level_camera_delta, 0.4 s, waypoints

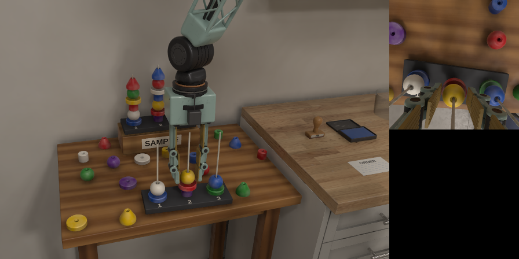R 10 625 906, 2 100 -7, 97 0 25, 50. Base. Camera 720, 2 47 88, 100 -5 0

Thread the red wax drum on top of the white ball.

R498497514501500499502 B500500500
